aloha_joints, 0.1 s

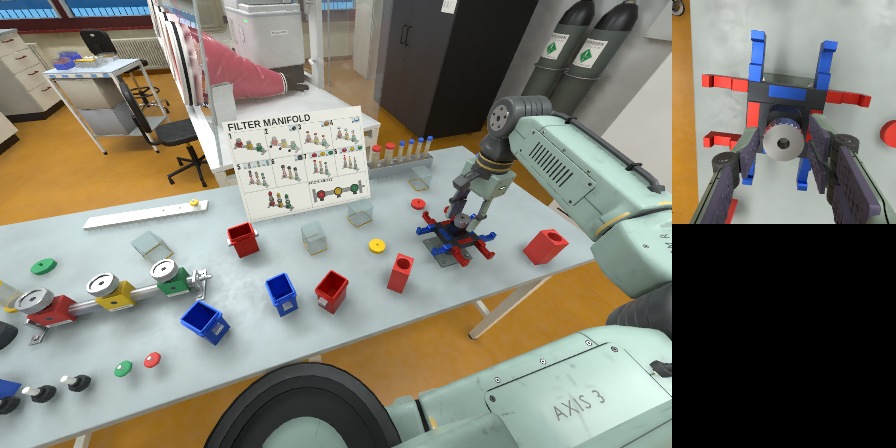R joints 99 105 -85 86 105 -96 71, 548 -454 131, 0 0 -100, 99 13 0, 46. Torso joints 618. Base. Head -17 46. Camera 233 -24 548, 67 -20 -72, -29 -96 0
[1.730, 1.830, -1.484, 1.499, 1.827, -1.676, 1.239, 0.38, 0.618, 0.000, 0.000, 0.000, -0.298, 0.801]

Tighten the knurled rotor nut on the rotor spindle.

[1.724, 1.798, -1.455, 1.500, 1.792, -1.703, 0.769, 0.38, 0.620, 0.000, 0.000, 0.000, -0.297, 0.801]
